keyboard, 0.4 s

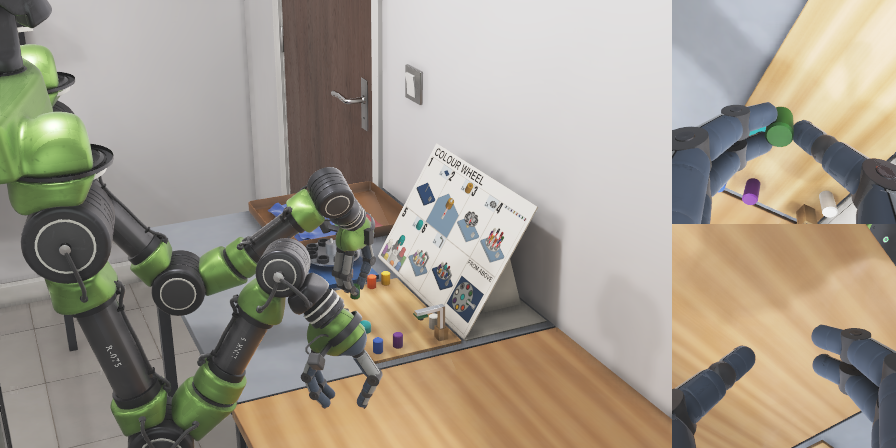R -6 830 1222, 8 100 4, -94 7 32, 40, tips 0 -29 145, 12 27 146, -12 28 147. L 20 881 1696, 0 100 0, 65 0 76, 11, tips 0 14 145, 12 -13 147, -12 -15 147. Base. Camera 972, -1 40 92, 100 2 0

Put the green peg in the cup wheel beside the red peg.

R> x1 L> a1 r6 w65 q1 x11
